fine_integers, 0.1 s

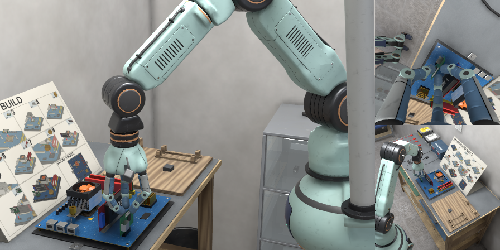R 400 320 91, 1 0 -100, 100 -4 1, 13, tips 0 -13 146, 12 8 146, -12 9 146. Base. Camera 3 1193 605, 27 -91 -32, -96 -28 0
39952,32002,9115,22594,21683,89,1257,0,-1339,14602,1192,829,14615,-1219,866,14632,0,0,0

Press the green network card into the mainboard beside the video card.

39958,32011,9815,22607,21695,223,3004,0,-2739,14602,2392,1429,14615,-2319,1366,14632,3,-3,-1
